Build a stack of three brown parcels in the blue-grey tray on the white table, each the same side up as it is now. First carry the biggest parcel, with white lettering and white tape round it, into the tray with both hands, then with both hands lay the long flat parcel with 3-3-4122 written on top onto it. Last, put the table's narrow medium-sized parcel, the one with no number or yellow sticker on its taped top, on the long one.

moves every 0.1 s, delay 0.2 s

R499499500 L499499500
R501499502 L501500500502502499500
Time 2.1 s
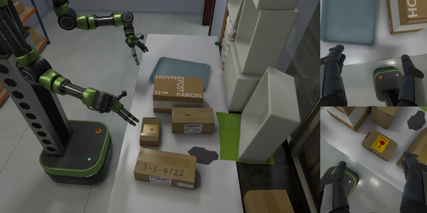C547 R459725449549584523554491417126t500425646i512574647m488574647e364664458 L470725571544588485471498404126t500575645i512426647m488426647e366665579

R504500504501501500500 L504502499504506498500
R507500507502502500500 L508504498507510497500
R510500509503503501500 L511505498510513496500
R512499510503503501500 L513505497511515495500
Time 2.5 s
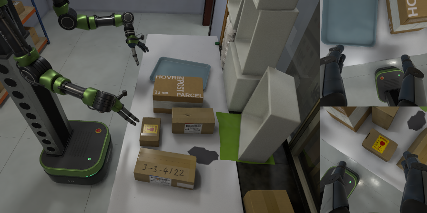C547 R460725450549584523554491416126t500425646i512574647m488574647e365664458 L471726571544588485467501405126t500575645i512426647m488426647e367665580

R514499511504503501500 L514505496512517494500
R514499512504503501500 L514505496513519494500
R514499513504504501500 L515505496513519494500
R514499513504504501500 L515505495513519494500
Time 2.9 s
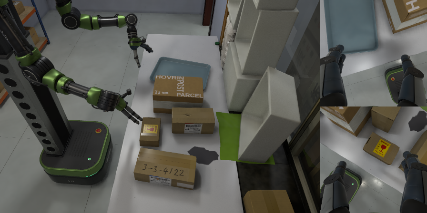C547 R465725453548584524551495414126t500425646i512574647m488574647e367663457 L475728570547587488452515414126t500575645i512426647m488426647e372664580

R514499513504504501500 L515504496513519494500
R514498513504503501500 L514504495513519494500
R515498514504503501500 L515503496513519494500
R515497513504503501500 L515503496513519495500
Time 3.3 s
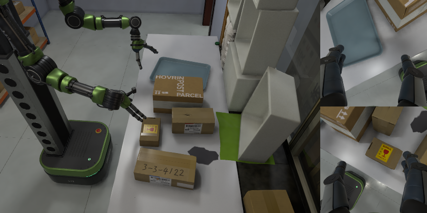C547 R470725458548584526547500412126t500425646i512574647m488574647e371662457 L481730569551585491436531430126t500575645i512426647m488426647e378663579

R515498514504504502500 L515503497513519495500
R515498514504504501500 L515503496513519495500
R515498514504504501500 L515503496513519495500
R514498513504503501500 L514503497513519495500
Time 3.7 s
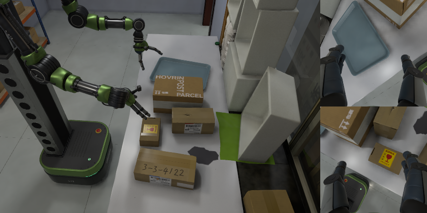C547 R475725462548583528544505410126t500425646i512574647m488574647e375661457 L486731567554583491425544451126t500575645i512426647m488426647e383661578

R514497513504503501500 L515502497513519494500
R514497513503504501500 L515502498513519495500
R514497514503504501500 L515501497514519495500
R514497514503504501500 L515501497514519495500
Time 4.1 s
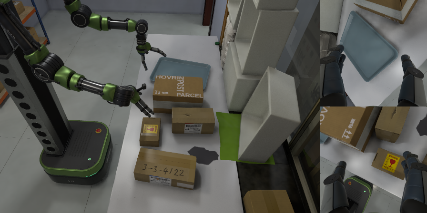C547 R480724467548583530540510409126t500425646i512574647m488574647e379659457 L492732566558581491420555476126t500575645i512426647m488426647e388660577

R514496513504503501500 L514501498513519495500
R513497513504504502500 L515500497513519496500
R514496513504504502500 L514500498513519496500
R514497514503504502500 L515500497513519496500
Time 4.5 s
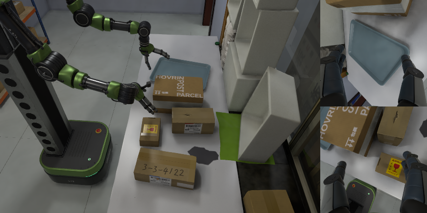C547 R485723471548582531536514408126t500425646i512574647m488574647e383658457 L497733565560579490421561504126t500575645i512426647m488426647e393658575

R513496514503504501500 L514500497513519496500
R513496514503503501500 L515499497514519496500
R512497514504503501500 L514498497514519496500
R512496513504504501500 L514498497513520496500
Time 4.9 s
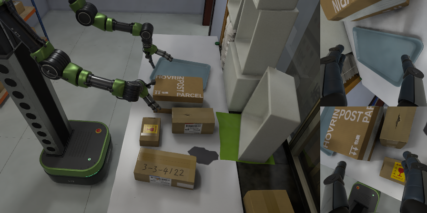C547 R491723476547582532531518407126t500425646i512574647m488574647e387656458 L503733564561578489427562530126t500575645i512426647m488426647e397656573

R512496513504504502500 L514498497513520497500
R512496514503504502500 L514498498513520497500
R513496514503504502500 L514497498513519497500
R512496514503504501500 L515496498513519496500
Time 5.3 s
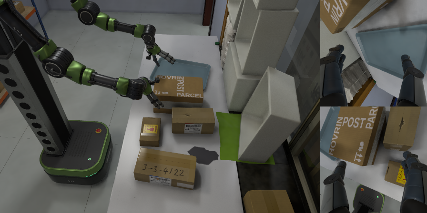C547 R495722480547582533527523406126t500425646i512574647m488574647e391654459 L508733563562578486440558555126t500575645i512426647m488426647e401653571

R512496514503504501500 L515496498513519496500
R512496514503504501500 L514495498513519497500
R512495514504504502500 L513496498513519497500
R512495514504504502500 L514495498513520497500
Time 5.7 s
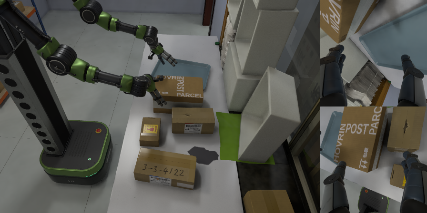C547 R500721485547582534522527406126t500425646i512574647m488574647e395651460 L513732563561577484457550575126t500575645i512426647m488426647e405651570

R512494514503504502500 L514495499513520497500
R511495514503504501500 L513494499514520497500
R511494514503504501500 L513494499513519496500
R510495514503504501500 L512494499513519496500
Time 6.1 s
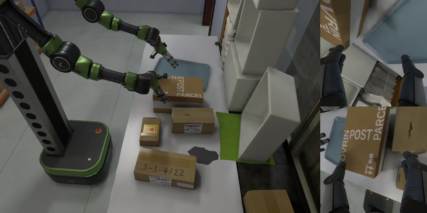C547 R504720490546581535517531406126t500425646i512574647m488574647e400648461 L518731562560578482477538590126t500575645i512426647m488426647e409648569

R510494513503504501500 L511495499512518497500
R509495512503504502500 L510494498511517497500
R508495511503504502500 L509495498510515498500
R507495510 L507496498509513498500
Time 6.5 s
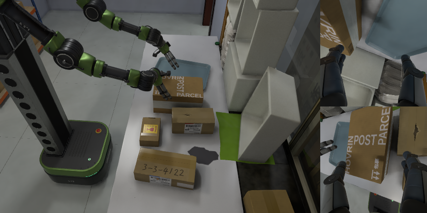C547 R508718494547581536512534407126t500425646i512574647m488574647e404646463 L523729561558579480499525597126t500575645i512426647m488426647e411646568

R505495509502502501500 L506496499508511499500
R503496506 L503496499506508499500
R501497503501501500500
hold
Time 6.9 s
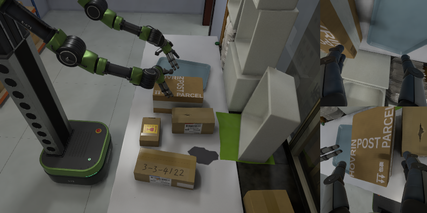C547 R511717497546581536508537407126t500425646i512574647m488574647e407643464 L526729561557580480514514598126t500575645i512426647m488426647e414644567

hold
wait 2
R498498500
R497497500 L497497501
hold
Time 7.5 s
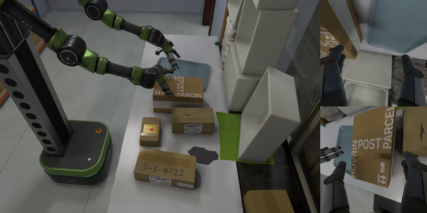C547 R511717498547581537508538408126t500425646i512574647m488574647e407642464 L526728561556580480517512598126t500575645i512426647m488426647e414644567

hold
hold
hold
hold
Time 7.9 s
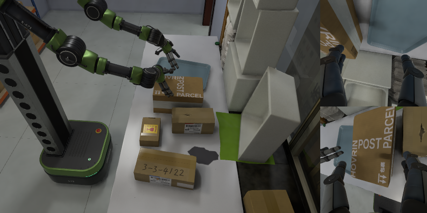C547 R511717498547581537508538408126t500425646i512574647m488574647e407643464 L526728561556580480517512598126t500575645i512426647m488426647e413645567

hold
R498498500
Re500502500 Le501501500
L498498500
Re499507500 L498498500e499507500
Re498508500 Le498509500
Re497511500 Le497511501
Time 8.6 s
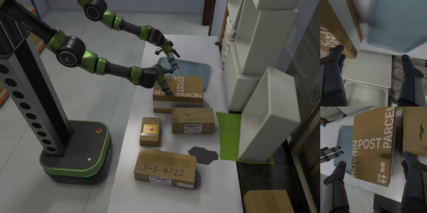C547 R511716498547581537508538408126t500425646i512574647m488574647e406644464 L526728561556580480517512598126t500575645i512426647m488426647e412646567

Re497512500 Le497512501
R499498500e497513500 Le497514501
Re497515500 Le497515501
Re497517500 L499498500e497517501
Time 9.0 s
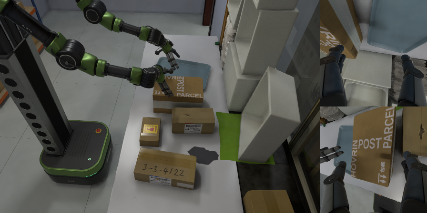C547 R511716498547581537507538408126t500425646i512574647m488574647e404648464 L526728561557580480517513598126t500575645i512426647m488426647e411650568

Re497518500 Le497518501
Re497519500 Le497519501
R499498500e497520500 Le497521501
Re497522500 Le497522501
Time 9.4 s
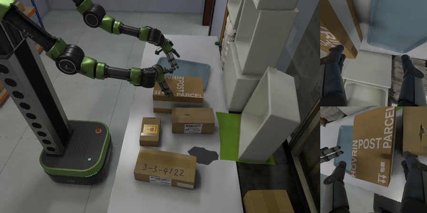C547 R511716498547581536507538408126t500425646i512574647m488574647e402655465 L526728561556580480517512598126t500575645i512426647m488426647e409656568

Re498523500 Le497523501
Re498523500 Le498523501
Re499524500 Le498524500
Re499524500 Le499525500
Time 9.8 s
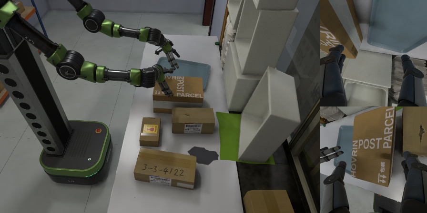C547 R511716498547581536507537408126t500425646i512574647m488574647e401663465 L526728561556580480517512598126t500575645i512426647m488426647e407664568

Re500525500 Le499526500
Re501525500 Le500526500
Re501526500 Le501526500
Re502526500 Le502526500
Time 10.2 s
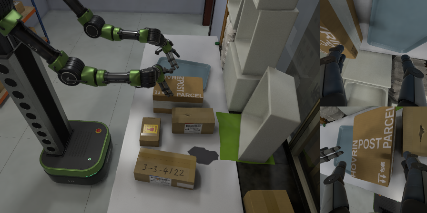C547 R511716498547581536507537408126t500425646i512574647m488574647e399671465 L526728561557580480517513598126t500575645i512426647m488426647e406673569

Re503526500 Le502526500
Re503525500 Le503526500
Re504525500 Le503525500
Re505524500 Le504525500
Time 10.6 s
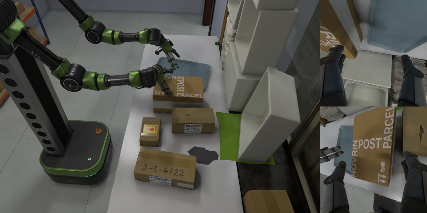C547 R511716498547581536507537408126t500425646i512574647m488574647e399681465 L526728561557580480517512598126t500575645i512426647m488426647e405682569

Re505524500 Le505524499
Re506523500 Le505524499
Re506523500 Le506523499
Re506522500 Le506523499
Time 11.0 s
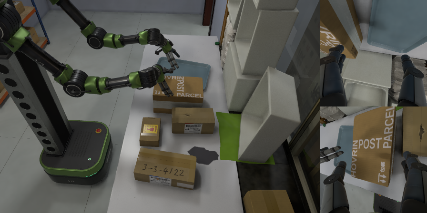C547 R511716498547581536507538408126t500425646i512574647m488574647e400689465 L526728561557580480517512598126t500575645i512426647m488426647e406691569

Re507522500 Le506522499
Re507521500 Le507522499
Re508521500 Le507522499
Re508521500 Le508522499
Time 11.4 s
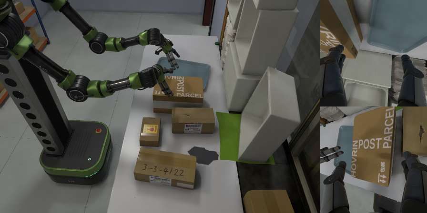C547 R511716498547581536507537408126t500425646i512574647m488574647e402697465 L526727561557580480517512598126t500575645i512426647m488426647e407699568

Re509521500 Le508521499
Re509520500 Le509521499
Re509520500 Le509520499
Re510519500 Le509520499
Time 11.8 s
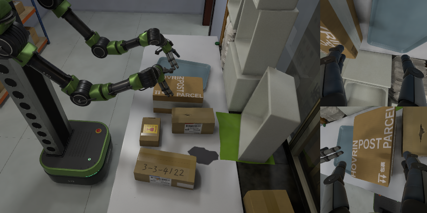C547 R511716498547581536508537408126t500425646i512574647m488574647e404705465 L526727561557580480517512598126t500575645i512426647m488426647e410707568

Re510519500 Le510520499
Re510519500 Le510520499
Re510519500 Le510519499
Re510518500 Le510518499
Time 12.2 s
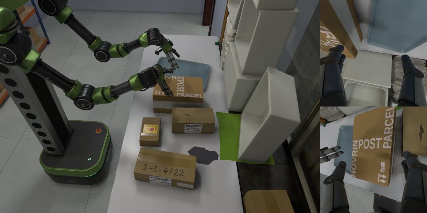C547 R511716498547581536507538408126t500425646i512574647m488574647e407712464 L526727561557580480517512598126t500575645i512426647m488426647e412714568

Re510517500 Le510518499
Re511516500 Le511517498
Re511516500 Le511517498
Re511516500 Le511517498
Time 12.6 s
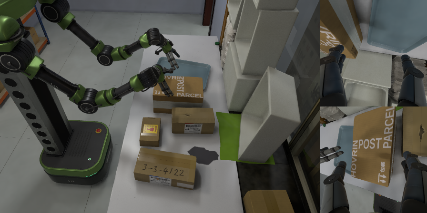C547 R511716498547581536507538408126t500425646i512574647m488574647e410718464 L526728561557580480517512598126t500575645i512426647m488426647e415721567

Re510514500 Le510515499
Re509513500 L499499500e509513499
Re508511500 Le508511499
Re508510500 Le507510499
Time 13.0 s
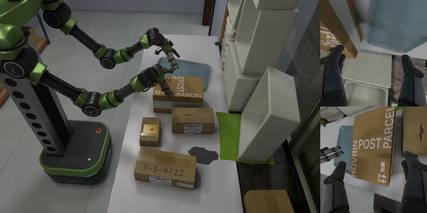C547 R511716498547581536507538408126t500425646i512574647m488574647e413724464 L526727561557580480517512598126t500575645i512426647m488426647e419727566

Re507509500 Le507509499
R499500500e506508500 Le506508499
Re506507500 L499500500e506507499
Re505506500 Le505506499
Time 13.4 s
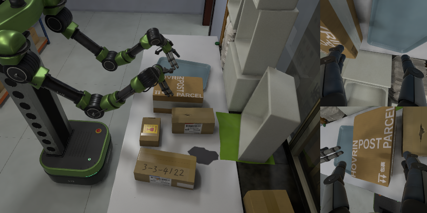C547 R511716498547581536507538408126t500425646i512574647m488574647e416728464 L526728561557580480517512598126t500575645i512426647m488426647e421730566

Re504505500 Le504506500
hold
Re503503500 Le503504500
hold
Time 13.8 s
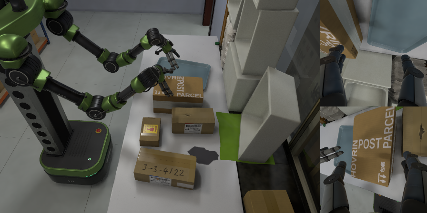C547 R511716498547581536507538408126t500425646i512574647m488574647e417730464 L526728561557580480517512598126t500575645i512426647m488426647e423733566

hold
hold
hold
hold
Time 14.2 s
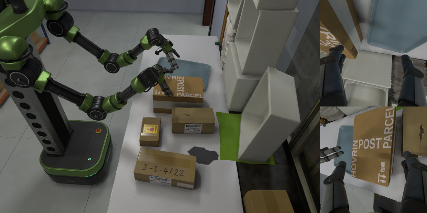C547 R511716498547581537508538408126t500425646i512574647m488574647e418731464 L526728561557580480517512598126t500575645i512426647m488426647e424734566

Re502501500 Le502501500
L499499500
Re504503500 Le504503500
Re504504500 Le504504500
Re506505500 Le506506499
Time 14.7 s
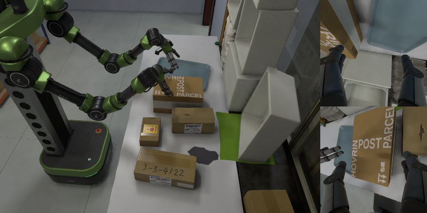C547 R511716498547581537507538408126t500425646i512574647m488574647e418731464 L526728561557580480517512598126t500575645i512426647m488426647e424734566

R499498500e507506500 Le507507499
Re508507500 Le508508499
Re509508500 L499498500e509509499
Re510509500 Le510510499
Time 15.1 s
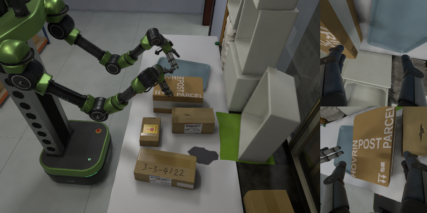C547 R511716498547581536508538408126t500425646i512574647m488574647e420733464 L526728561557580480517513598126t500575645i512426647m488426647e425736565

Re511510500 Le511510499
Re511510500 Le511511499
Re511510500 Le511511499
Re511510500 Le511510499
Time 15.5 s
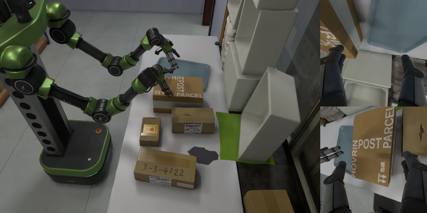C547 R511716498547581536507538408126t500425646i512574647m488574647e423736464 L526727561557580480517512598126t500575645i512426647m488426647e428739565

Re511509500 Le511510499
Re510509500 Le511509499
Re510508500 Le510509499
Re510508500 Le510509499
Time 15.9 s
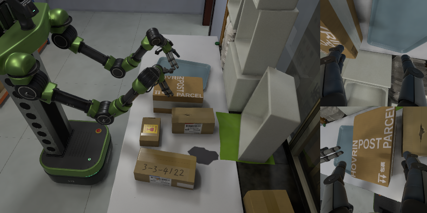C547 R511716498547581537508538408126t500425646i512574647m488574647e426740464 L526728561557580480517512598126t500575645i512426647m488426647e432743564

Re510508500 Le510509499
Re509508500 L499500500e510509499
Re508507500 Le509507499
Re507505500 Le507506499
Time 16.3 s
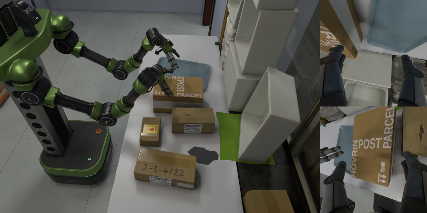C547 R511716498547581537508538408126t500425646i512574647m488574647e429743463 L526727561557580480517512598126t500575645i512426647m488426647e436746564

R498500500e505504500 Le505505500
Re504504500 Le504504500
L499500500
R499500500
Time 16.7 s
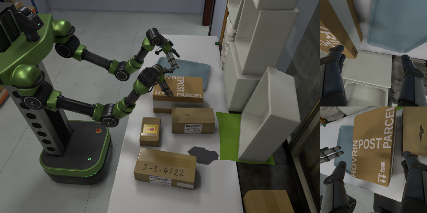C547 R511716498547581537507538408126t500425646i512574647m488574647e432745463 L526728561557580480517512598126t500575645i512426647m488426647e438748563

hold
hold
R511504502502498501500 L505501498501500500500
R523509503503496503500 L511504497502500501500
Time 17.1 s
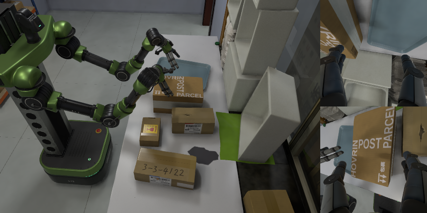C547 R511716498547581537508538408126t500425646i512574647m488574647e433745463 L526728561556580480517512598126t500575645i512426647m488426647e439749563

R529518504504495504500 L513513496
R525527503504496503500 L512522496502500501500
R515532503503497502500 L507530496
R507534504 L503532495
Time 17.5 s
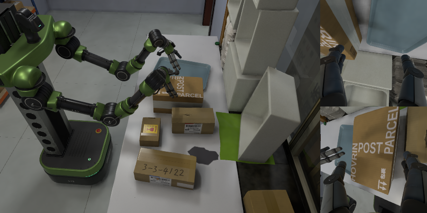C547 R518720499542581541510541409126t500425646i512574647m488574647e434742463 L529730560556581481517511598126t500575645i512426647m488426647e439748563

R502529508 L499529492
R501522514 L498522487
R500513517 L497513484
R500506518 L497506483
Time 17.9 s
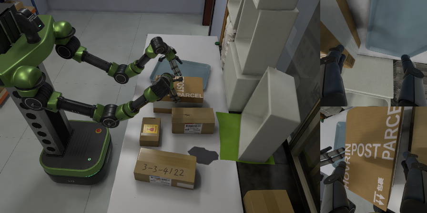C547 R521731501540581544511543410126t500425646i512574647m488574647e432746463 L530741558555581482517510598126t500575645i512426647m488426647e437753562

R500502516 L497501484
R500500513 L497500486
R500500510i500496502m500496502 Li500495498m500495498
Ri500492504m500492504 L499502492501500501500i500491497m500491497
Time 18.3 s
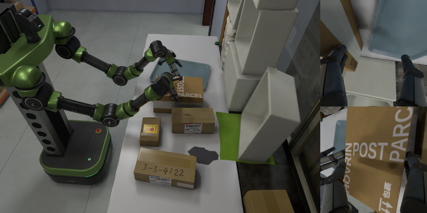C547 R521733506540581543511542410126t500425646i512579644m488579644e432747466 L530742553556581482516510598126t500575645i512432649m488432649e435755559

Ri500489505m500489505 L500502493i500488496m500488496
R499499504i500486506m500486506 L500500494i500486495m500486495
R499492504i500484506m500484506 L500494494i500484494m500484494
R499484504i500483507m500483507 L500485495i500483493m500483493
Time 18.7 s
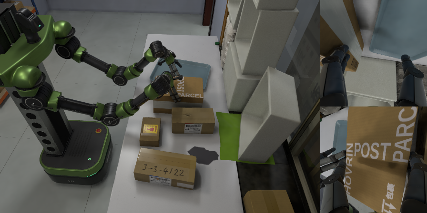C547 R522733507541581542510541410126t500425646i512583643m488583643e432747467 L530742552555581482516510598123t500575645i512435650m488435650e435755559

R499473506i500481507m500481507 L499474496i500481492m500481492
R498466508i500480507m500480507 L498466497i500480491m500480491
R497471508i500479507m500479507 L498472497i500479491m500479491
R498482508502499499500i500478508m500478508 Li500479490m500478490
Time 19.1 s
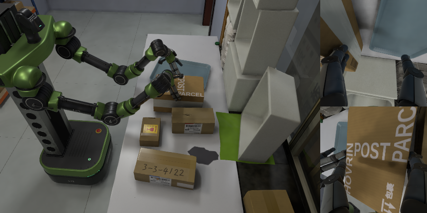C547 R522729506540581542510542410126t500425646i512581643m488582643e433745467 L530738552555582484516509598125t500575645i512433649m488433649e436752558

Ri500477508m500477508 Li500478490m500478490
Ri500476508m500476508 Li500477489m500477489
Ri500475508m500475508 Li500477489m500476489
R497497508i500474508m500474508 Li500476488m500476488
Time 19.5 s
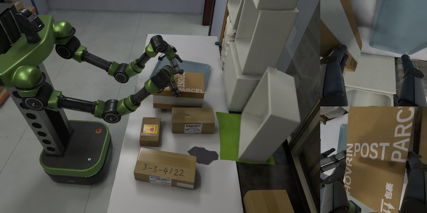C547 R522723506541581541509541409126t500425646i512580644m488580644e434740467 L530733553555582484515509598126t500575645i512432648m488432649e438748558

Ri500473508m500473508 Li500476488m500476487
Ri500472508m500471508 Li500476488m500476487
R499491510i500471508m500471508 L499490494498502500500i500475487m500475487
R499479514502499499500i500470508m500470508 L500478497i500475487m500475487
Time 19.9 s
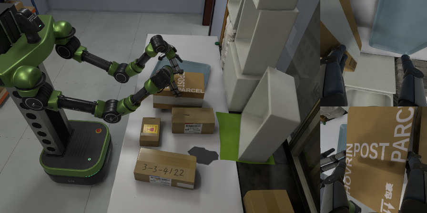C547 R522723506541582541509541409126t500425646i512579644m488579644e434741467 L530733554555582484515508598126t500575645i512430648m488430648e438748558

R501470525502500499500i500470508m500469508 L504470507498504500500i500475486m500475486
R504469538502501499500i500469508m500469508 L510470520499505499500i500475486m500475486
R507480553503502499500i500469508m500468509 L516480534499507499500i500475486m500474486
R510496563503504499500i500468508m500468509 L519496544499507500500i500474486m500474486
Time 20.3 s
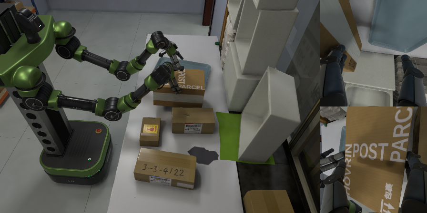C547 R523718509542582540507540409126t500425646i512577645m488578645e435737468 L532727556555582483517509598126t500575645i512428647m488428647e440744559

R511508570503504499500m500468508 L519508550499507500500
R510513573503503499500i500469508m500467508 L518512553499506500500i500475486m500474485
R508510575503502499500i500469508 L515509555499505499500i500475485
R506505576503501498500 L512503557499504499500
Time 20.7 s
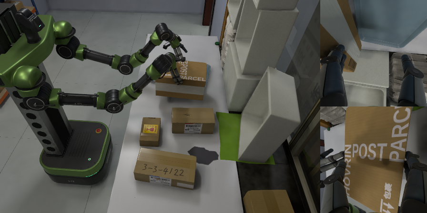C547 R527717526544582537502540408126t500425646i512575646m488576646e436732478 L538727574553582481523508597126t500575645i512427648m488427647e443740570

R504500577504501498500i500469507m500468507 L509499557499504499500
R501497576504501498500 L508495556499505499500m500474484
R500497573504502498500 L507496552499505500500i500475485
R499498569503502498500 L506497547499505500500i500474485m500473484
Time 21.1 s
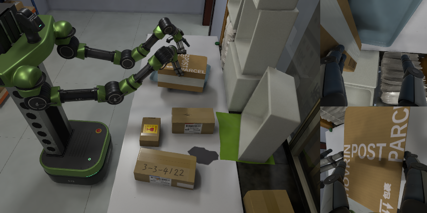C547 R530720548545582535498540408126t500425646i512574647m488574647e434729491 L543729596553582479526508596126t500575645i512427647m488427647e444739583

R498502563503502498500i500471506 L505502541499505500500
R497507557 L504508535499505499500
R496513548504501499500 L503514526499504499500
R496518539 L502519517m500473484
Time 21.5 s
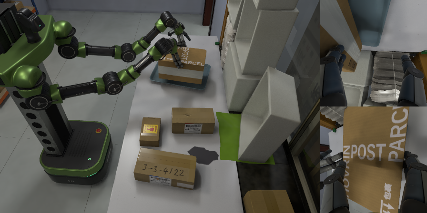C547 R531721567547582533494540408126t500425646i512573647m488574647e432721502 L546730615552582477530507595126t500575645i512426646m488427646e444734595

R496521529504500498500 L501521508499503500500
R496521521i500472506 L500521500
R496518516 L500518495
R496513513 L499515491
